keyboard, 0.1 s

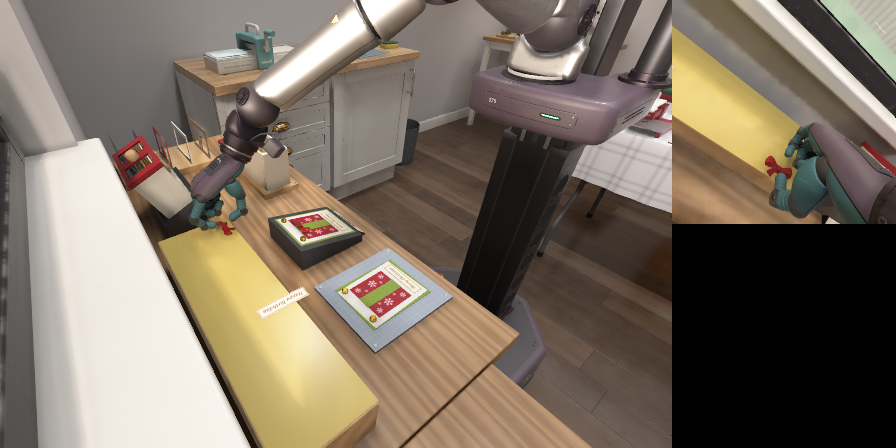R -219 405 535, 0 100 0, -80 0 -60, 14, tips 18 26 106, 17 68 108, 6 43 75, -10 40 66, -21 39 60. Base. Camera 486, 0 60 80, 100 0 0

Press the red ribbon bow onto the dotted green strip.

> f2
